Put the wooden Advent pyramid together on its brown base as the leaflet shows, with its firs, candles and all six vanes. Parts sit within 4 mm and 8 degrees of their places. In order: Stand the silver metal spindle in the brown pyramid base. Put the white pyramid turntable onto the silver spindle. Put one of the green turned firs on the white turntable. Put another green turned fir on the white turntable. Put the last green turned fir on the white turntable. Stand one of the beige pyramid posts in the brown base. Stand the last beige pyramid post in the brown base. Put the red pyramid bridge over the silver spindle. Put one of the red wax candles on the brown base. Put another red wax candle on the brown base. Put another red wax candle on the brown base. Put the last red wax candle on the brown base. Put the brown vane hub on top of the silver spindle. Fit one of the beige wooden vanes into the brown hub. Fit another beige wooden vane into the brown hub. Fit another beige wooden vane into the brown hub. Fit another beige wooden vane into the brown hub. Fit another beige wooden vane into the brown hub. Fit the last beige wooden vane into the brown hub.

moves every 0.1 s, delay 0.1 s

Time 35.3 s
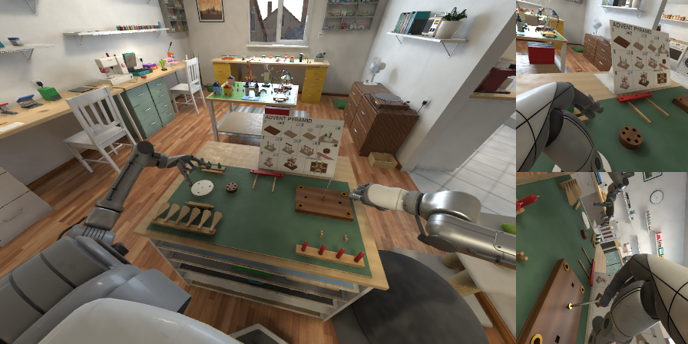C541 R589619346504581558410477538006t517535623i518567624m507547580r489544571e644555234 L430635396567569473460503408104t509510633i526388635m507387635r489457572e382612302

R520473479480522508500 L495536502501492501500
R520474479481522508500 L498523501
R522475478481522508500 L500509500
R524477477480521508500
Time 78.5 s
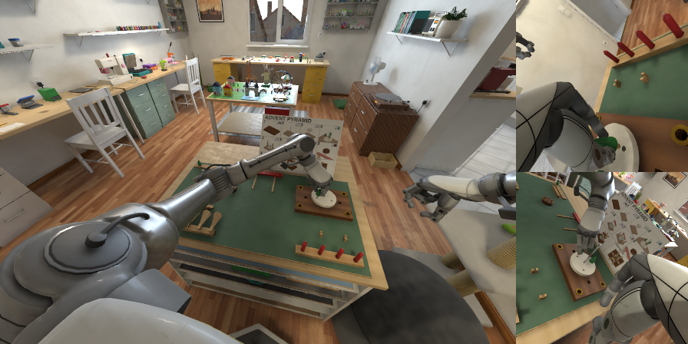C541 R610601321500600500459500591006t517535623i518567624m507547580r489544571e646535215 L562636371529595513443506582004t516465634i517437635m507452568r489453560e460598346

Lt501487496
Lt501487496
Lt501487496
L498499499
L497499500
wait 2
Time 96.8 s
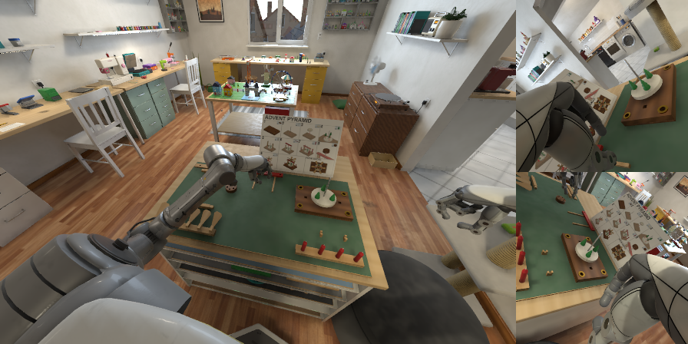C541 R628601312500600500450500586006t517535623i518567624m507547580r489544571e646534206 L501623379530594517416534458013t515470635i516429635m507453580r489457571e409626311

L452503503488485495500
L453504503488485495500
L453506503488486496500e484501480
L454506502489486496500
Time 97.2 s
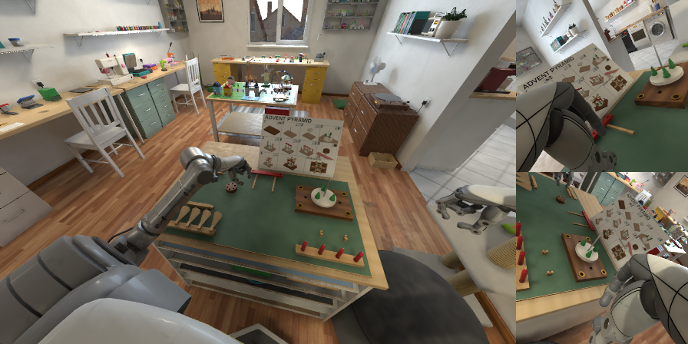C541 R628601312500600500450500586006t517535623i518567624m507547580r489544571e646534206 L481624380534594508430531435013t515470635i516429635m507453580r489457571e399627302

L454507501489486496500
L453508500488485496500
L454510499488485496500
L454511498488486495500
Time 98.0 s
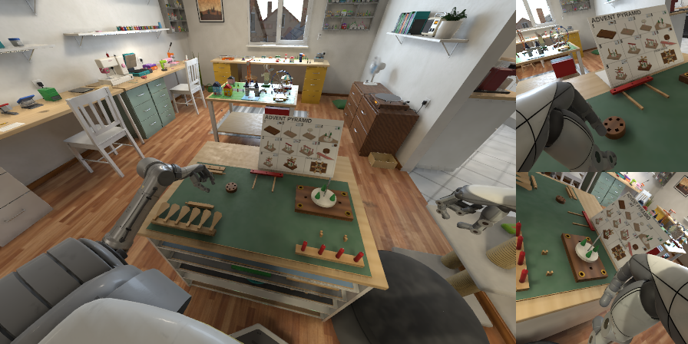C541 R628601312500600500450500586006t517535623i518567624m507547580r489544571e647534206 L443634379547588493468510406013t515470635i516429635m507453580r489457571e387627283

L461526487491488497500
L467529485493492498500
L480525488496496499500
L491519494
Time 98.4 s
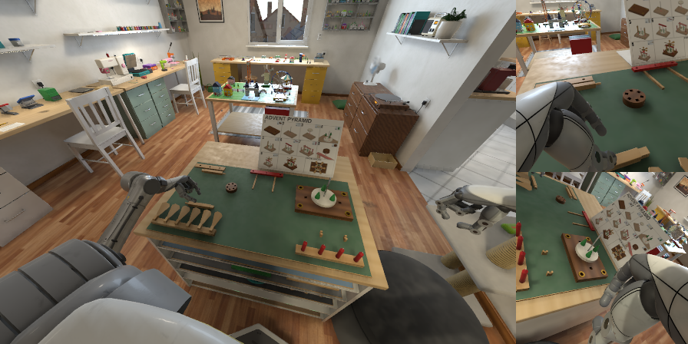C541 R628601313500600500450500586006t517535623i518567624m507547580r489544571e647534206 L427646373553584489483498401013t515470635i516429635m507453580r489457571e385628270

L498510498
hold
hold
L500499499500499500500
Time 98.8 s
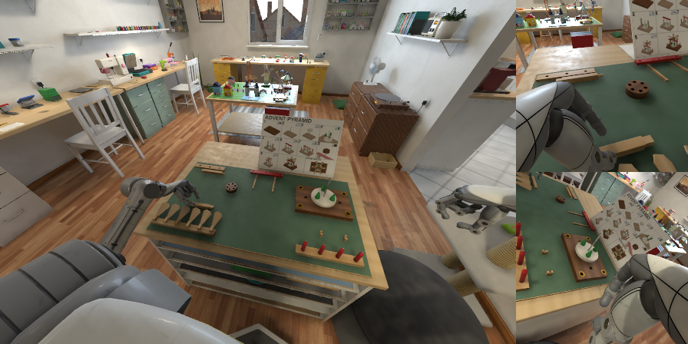C541 R628601313500600500450500586006t517535623i518567624m507547580r489544571e647534206 L427649373552585489483498401013t515470635i516429635m507453580r489457571e385628269

hold
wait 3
L500499499
R499500499 L501499499
hold
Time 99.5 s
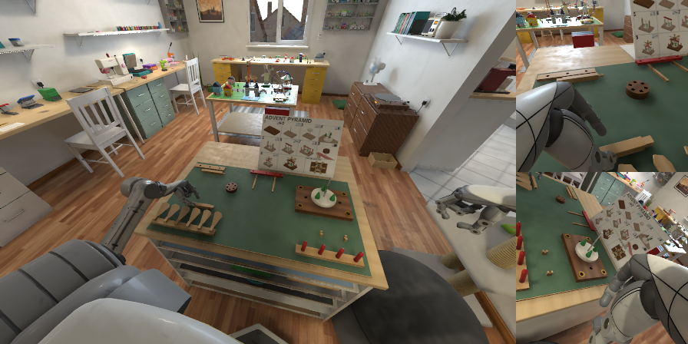C541 R628601313500600500450500586006t517535623i518567624m507547580r489544571e647534206 L427649373552585490484498401013t515470635i516429635m507453580r489457571e385628269

hold
hold
L499505499
L498511498
L498514498
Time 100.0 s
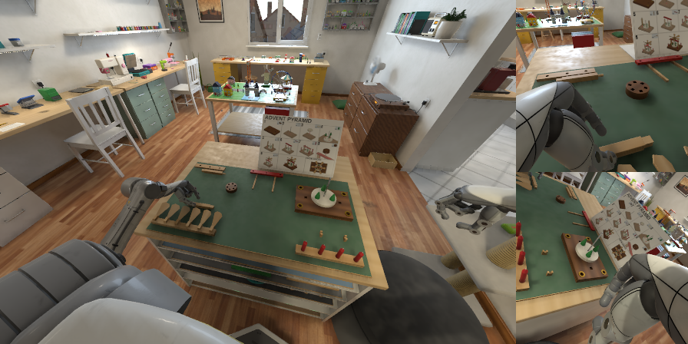C541 R628601313500600500450500586006t517535623i518567624m507547580r489544571e647534206 L427650373552585490484498401013t515470635i516429635m507453580r489457571e386629269

L499513498
L500508499
hold
hold
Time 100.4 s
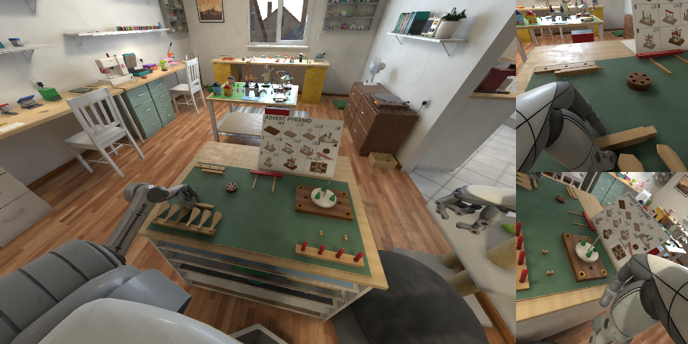C541 R628601313500600500450500586006t517535623i518567624m507547580r489544571e647534206 L427655373553584490484498401013t515470635i516429635m507453580r489457571e387630267

R499499500 Lt501497500i500502500
Lt501493500i500505500
Li500505500
Lt501494500i500505500
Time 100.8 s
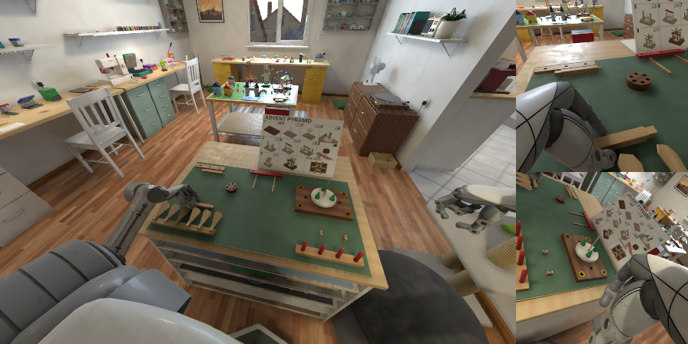C541 R628601313500600500450500586006t517535623i518567624m507547580r489544571e647534206 L427655373552585489484498401008t516467635i517431636m507453580r489457571e387630267

Lt501495500i501505500
Lt501494500i501506500
Lt501495498i501505498
R500499499 Lt501489496i501511496m500500497r500499498
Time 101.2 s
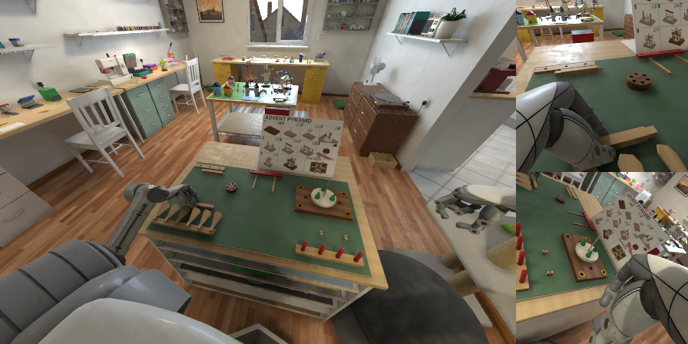C541 R628601313500600500450500586006t517535623i518567624m507547580r489544571e647534206 L427655373552585490484498401003t516463635i517435636m507453580r489457571e387630267

Lt501484494i502515494r500500497
Lt501490497i501509497m500500496r500500497
L499498499t500492498i501507498m500500497r500500497
L499493499t500493498m500500497r500500497
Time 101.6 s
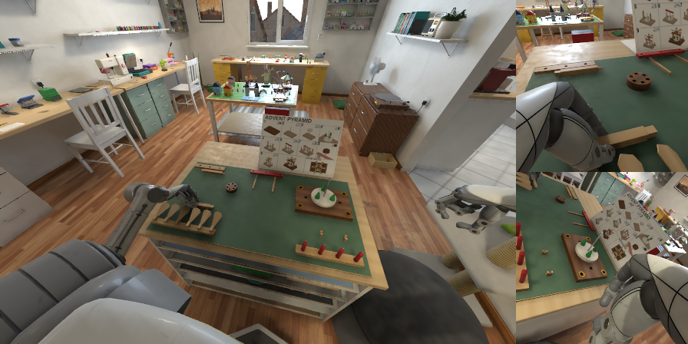C541 R628601313500600500450500586006t517535623i518567624m507547580r489544571e647534206 L427655373552585489484498401002t516463634i517435635m507453577r489457568e387630267

L500487499m500500497r500500497
L500485499t501492498m500500497r500499497
L500486499
L500491499t501492498m500500497r500499497
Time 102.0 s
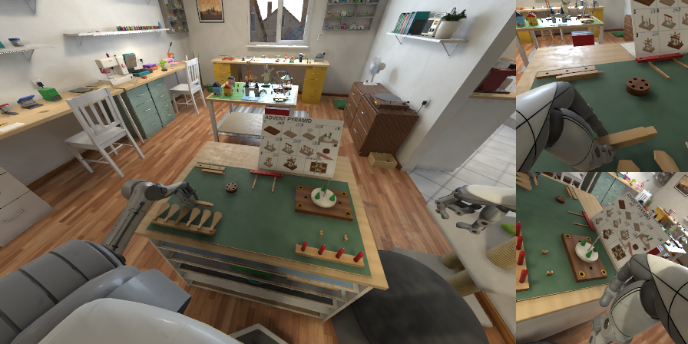C541 R628601313500600500450500586006t517535623i518567624m507547580r489544571e647534206 L427650373552585490484498401003t516463634i517435636m507453573r489456564e386629268

L499496500
Lt501492498m500500497r500499498
hold
L500498499e503502502
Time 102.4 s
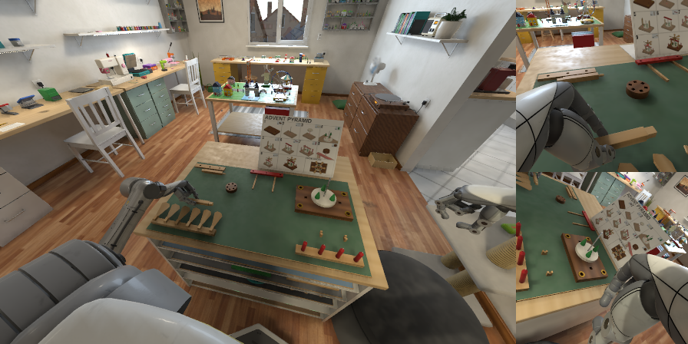C541 R628601313500600500450500586006t517535623i518567624m507547580r489544571e647534206 L427649373552585490484498401003t516463635i517435636m507453570r489455562e385628268

L502493502501501501500
L505486507
L512476516501502501500
L519469523501504501500
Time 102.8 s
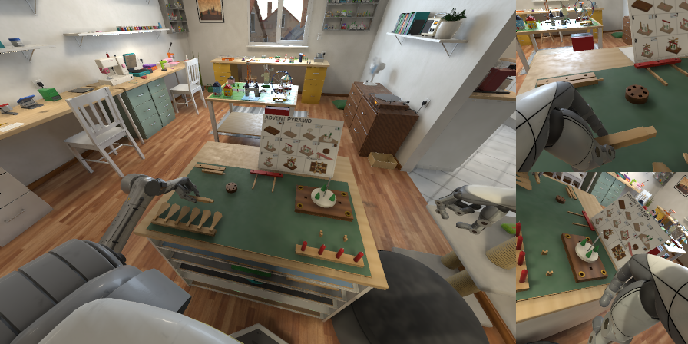C541 R628601313500600500450500586006t517535623i518567624m507547580r489544571e647534206 L428645375551585490483499402003t516463635i517435636m507453569r489454561e385628271

L527465526502506502500
L533465526502508503500
L537466523503508504500
L541468520504509504500t501491497m500499499r500499500
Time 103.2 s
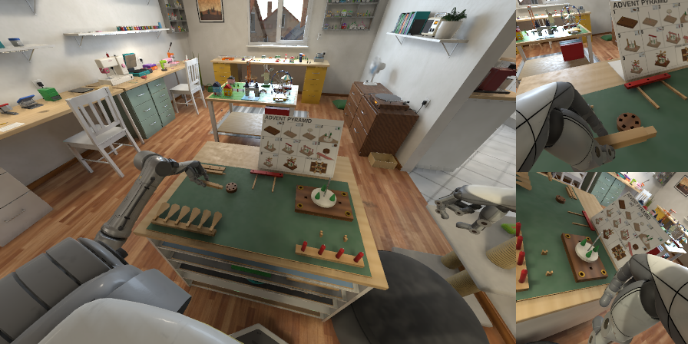C541 R628601313500600500450500586006t517535623i518567624m507547580r489544571e647534206 L441631386547587487473500404003t516463635i517435636m507453569r489454561e385623288

L545471517505510504500t500492498r500499499e517490544
L547473515506511505500t500492498e521491542
L548476513507511505500t501491497i502509497
L550477511508511505500t501491497
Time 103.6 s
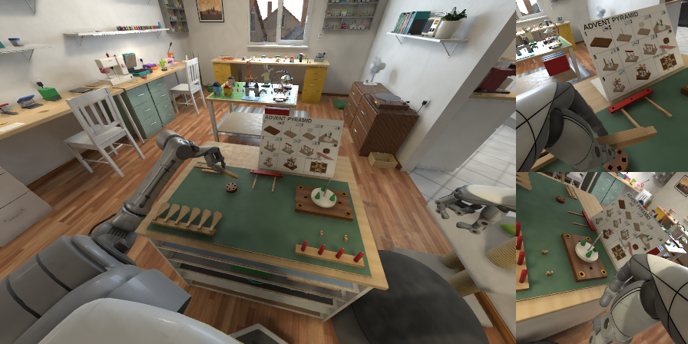C541 R628601313500600500450500586006t517535623i518567624m507547580r489544571e647534206 L460620393538591487459504409003t516463635i517435636m507452568r489453561e392618307

L551480508508511506500t501490497i502510497
L552481506509511506500t501488496i501511496
L553483505510512506500t501486496i501513496
L554485503511513506500t502485495i502515495m500500499
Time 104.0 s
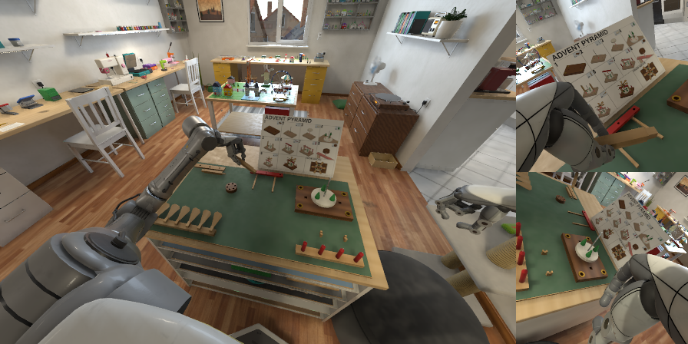C541 R628601312500600500450500586006t517535623i518567624m507547580r489544571e646534206 L482612397528596493443510418003t516463634i517435635m507452568r489453560e402613322

L554487501512513507500t502483494i503516494
L554489499512512507500t502484494
L553491497513512506500t502484494
L550492496514512506500t501484494
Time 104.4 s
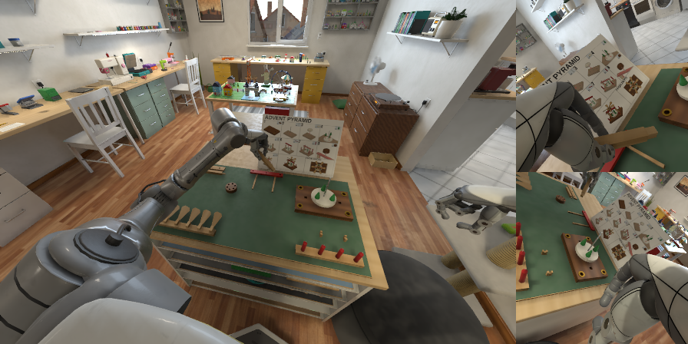C541 R628601312500600500450500586006t517535623i518567624m507547580r489544571e646534206 L504607398517598505428516433002t516462634i517436635m507452568r489453560e415608334

L548494495514512506500t501483494e535498513
L548495494514511505500t501483494
L548496492514511505500t501483494
L546498491514512506500t501484494
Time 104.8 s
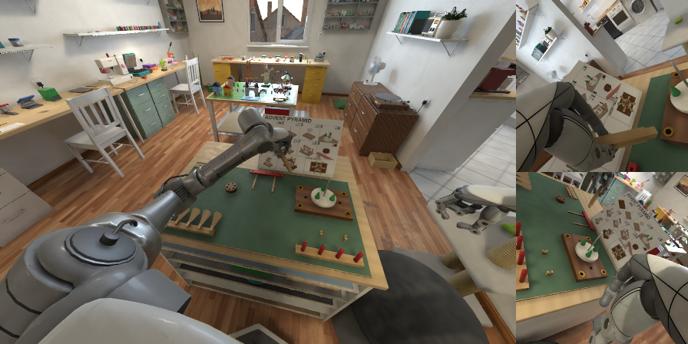C541 R628601312500600500450500586006t517535623i518567624m507547580r489544571e646534206 L525605397510597523416521450002t516462634i517436635m507452567r489453560e430606340

L544499491514512506500t502484494
L542500490515511505500t502484494
L540502489515510505500t502484495
L540503487515511505500t502484495
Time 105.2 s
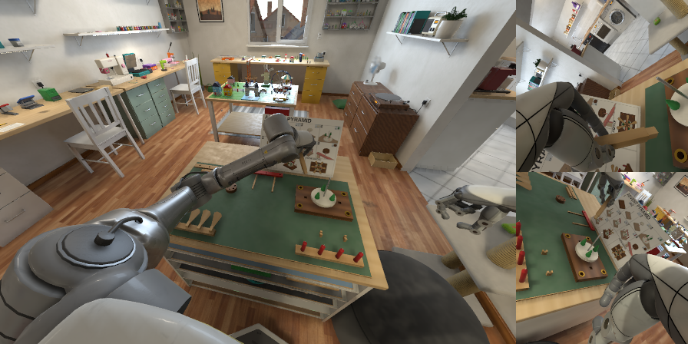C541 R627601312500600500450500586006t517535623i518567624m507547580r489544571e646534206 L544604394507591542407521469002t516462634i517436635m507452567r489453560e442604343

L539504486514511505500t502484495
L538505485514511505500t502483494
L536507484515511504500t502483494
L534508483515512504500t502483494
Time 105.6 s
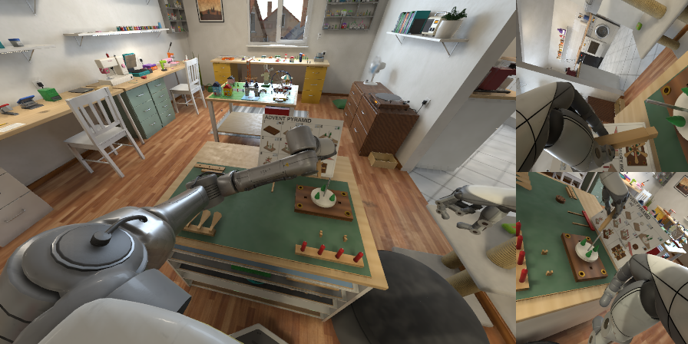C541 R627601312500600500450500586006t517535623i518567624m507547580r489544571e646534206 L561606389508580559402517489002t516462634i517436635m507452567r489453560e453604343

L532509482514512504500t502483494
L530511481514511504500t502483495
L530514477514511504500
L529516474513511505500
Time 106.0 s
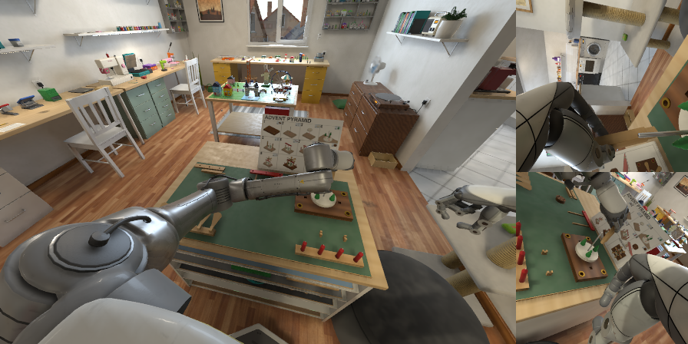C541 R627601312500600500450500586006t517535623i518567624m507547580r489544571e646534206 L576610382514567573401511509002t516462634i517436635m507452567r489453560e461605341

L527520469511510504500t502486495i502513495
L524525466509508503500t502488496i502512496
L515531476506505501500t501493498i500507498
L505533489
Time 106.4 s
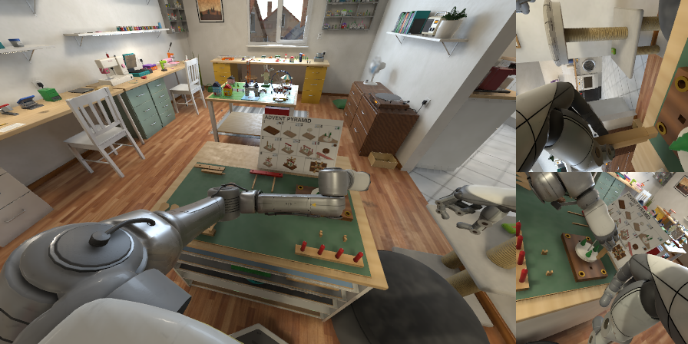C541 R627601312500600500450500586006t517535623i518567624m507547580r489544571e646534206 L588620369520556581403502522003t516462634i518435635m507452567r489453560e469609337

L499527498i501509497m500500501
L498518500500501500500i501508498
L498509499
L498504499
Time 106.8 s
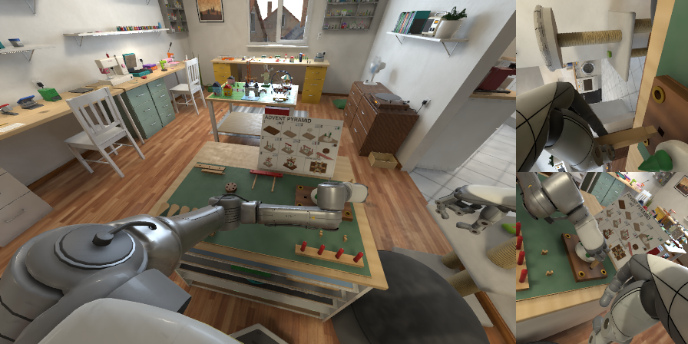C541 R627601312500600500450500586006t517535623i518567624m507547580r489544571e646534206 L588630368521555581403502524003t516463634i517435635m507452568r489453560e469615332

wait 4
L498498500
hold
L498499500
L498499500
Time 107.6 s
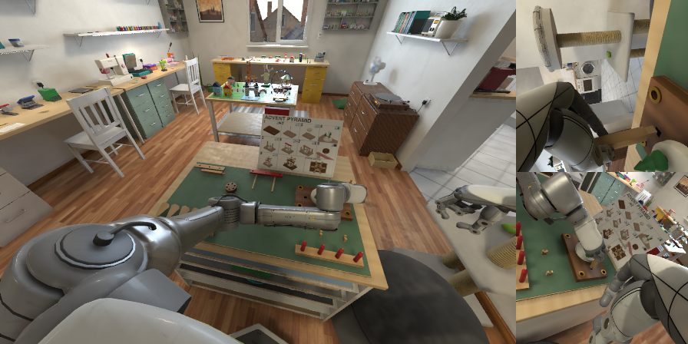C541 R627601312500600500450500586006t517535623i518567624m507547580r489544571e646534206 L588631368521555581403502524003t516463634i517435636m507452568r489453560e468616331

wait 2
L498501501500499499500
L498502502
L499502502501499499500
L499501500
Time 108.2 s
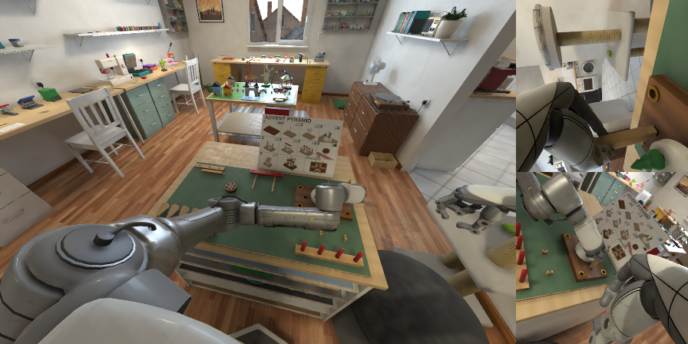C541 R627601312500600500450500586006t517535623i518567624m507547580r489544571e646534206 L588632369521555581403503523003t516463634i517435636m507452568r489453560e468616331

L499502499
L498503500
L498503500
L498502500
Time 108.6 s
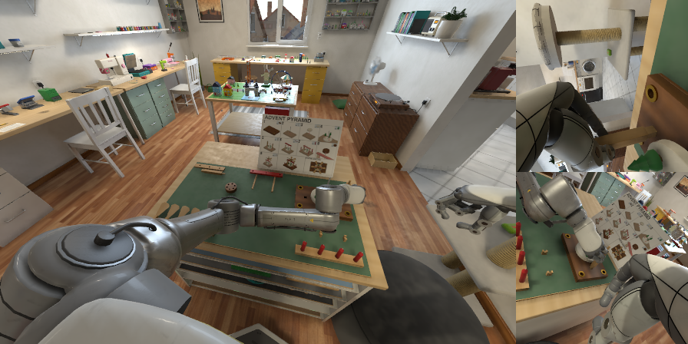C541 R627601312500600500450500586006t517535623i518567624m507547580r489544571e646534206 L588633369521554582403503523003t516463634i517435636m507452568r489453560e468617330

hold
hold
hold
hold
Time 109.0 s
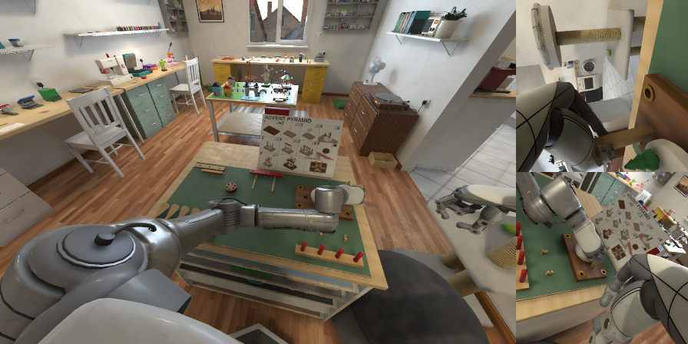C541 R627601312500600500450500586006t517535623i518567624m507547580r489544571e646534206 L588634369521554582403503523003t516463634i517435636m507452568r489453560e467618330

hold
hold
hold
hold
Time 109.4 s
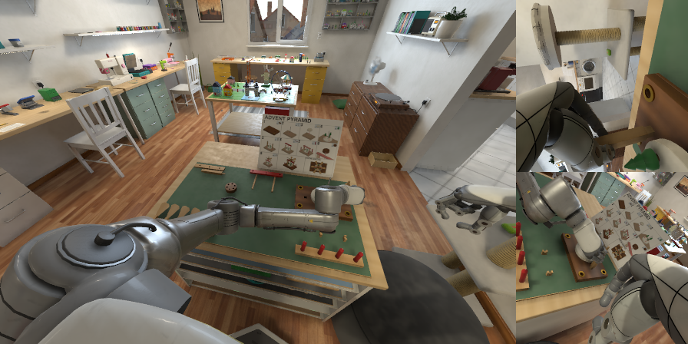C541 R627601312500600500450500586006t517535623i518567624m507547580r489544571e646534206 L588634369521554582403503523003t516463634i517435636m507452568r489453560e467618330

hold
hold
L499502499500501500500
L500505499500501501500
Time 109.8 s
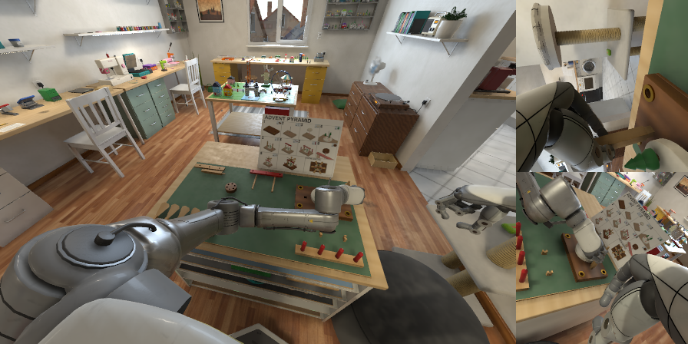C541 R627601312500600500450500586006t517535623i518567624m507547580r489544571e646534206 L588634369521554582403503523003t516463634i517435636m507452568r489453560e467618330

L499506499
L499505499
hold
hold
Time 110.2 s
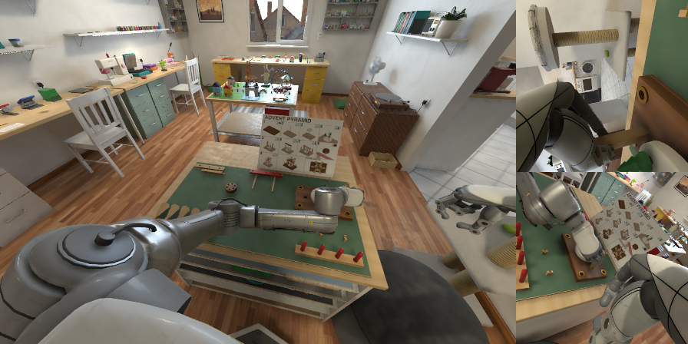C541 R627601312500600500450500586006t517535623i518567624m507547580r489544571e646534206 L588636369521554581403502523003t516463634i517435636m507452568r489453560e467618329

hold
hold
hold
hold
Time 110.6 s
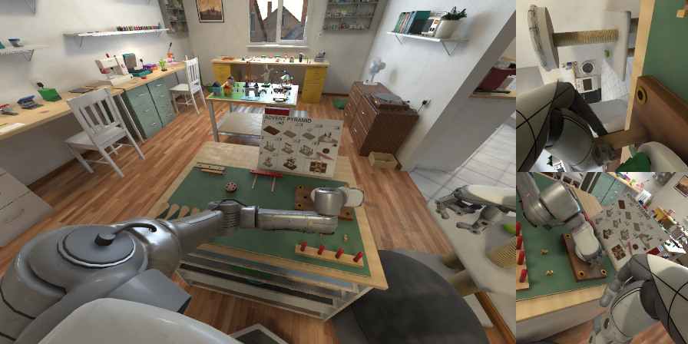C541 R627601312500600500450500586006t517535623i518567624m507547580r489544571e646534206 L588637369521554581403502523003t516463634i517435636m507452568r489453560e468618329

hold
Lt501496499i501505498
Lt500499500i500501500
Lt500501500i500499500
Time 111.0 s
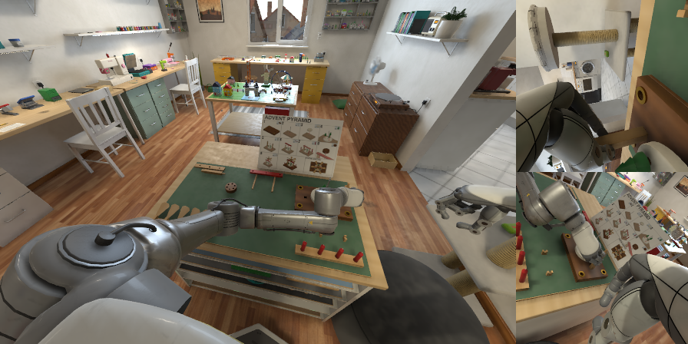C541 R627601312500600500450500586006t517535623i518567624m507547580r489544571e646534206 L588637369521554581403502523003t516463634i517435636m507452568r489453560e468618329

hold
Lt500501500i500499500
Lt500501500
Lt499504500i499496500
Lt499506500i499495500m500502503r500502504
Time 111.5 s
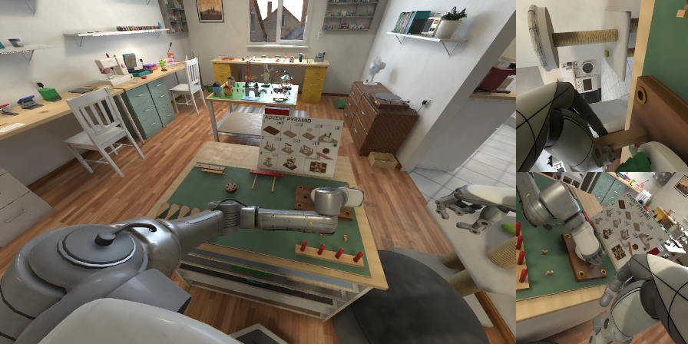C541 R627601312500600500450500586006t517535623i518567624m507547580r489544571e646534206 L588637369521554581403502523006t516465634i517433636m507452568r489453560e468618329

Lm500502505r500501506
Lm500501508r500501506
Lr500501506
Lm500500505r500502505
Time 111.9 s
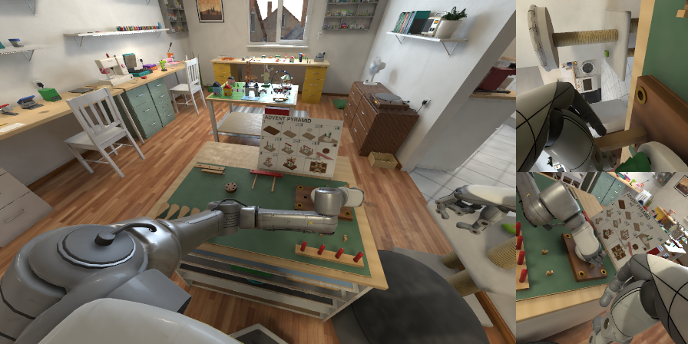C541 R627601312500600500450500586006t517535623i518567624m507547580r489544571e646534206 L588637369521554581403502523013t515470634i516428636m507454573r489455566e468618329

L498498497
L497494491m499500502
L490490485m499499502
L475487479499500500500
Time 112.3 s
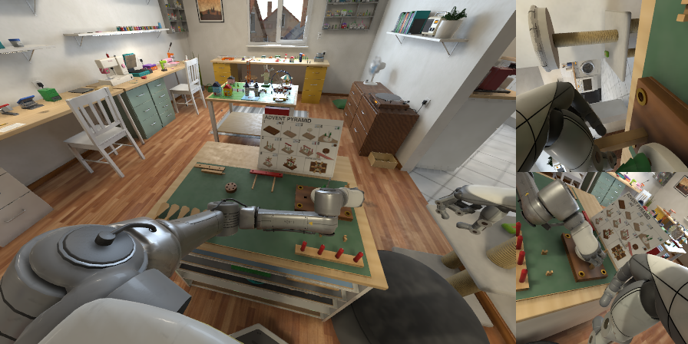C541 R627601312500600500450500586006t517535623i518567624m507547580r489544571e646534206 L588636367521554581403502523014t515470634i516427636m507454578r489457571e467619329

L461487479497499500500e469503504
L450490488496498500500
L445493498496497501500t501497500i501505500m500500501
L444495506495496501500t501495500i501507500
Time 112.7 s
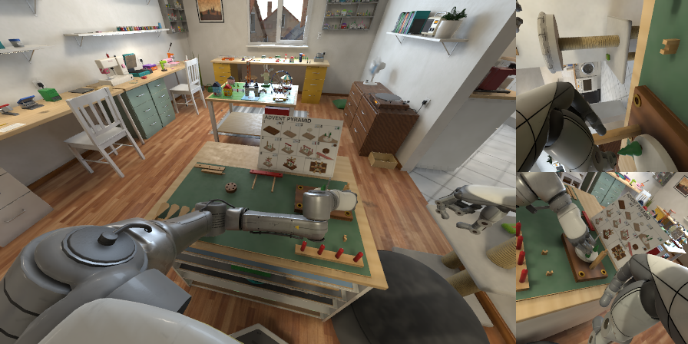C541 R627601312500600500450500586006t517535623i518567624m507547580r489544571e646534206 L573631360520557580403503523014t515470634i516427636m506453579r489457571e454620330

L444497511494496501500t501495500
L444498515494496501500t500495499i500506498
L444499517495497502500t500498500i499501500
L445500520495497502500
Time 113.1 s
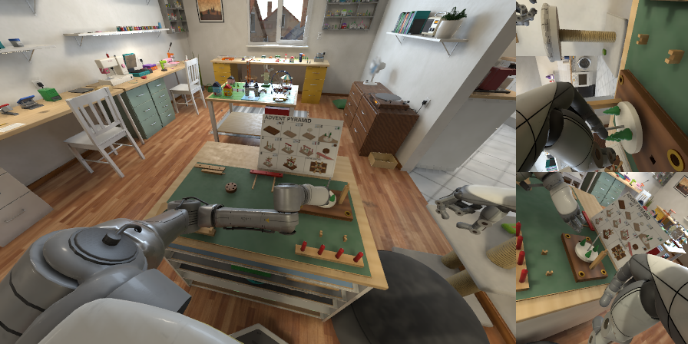C541 R627601312500600500450500586006t517535623i518567624m507547580r489544571e646534206 L550630364516563576402504518005t516465634i517435636m507453580r489457571e433618331

L446500522494496501500i500498500
L446501524494496501500
L448501524495496501500
L449502525495496501500
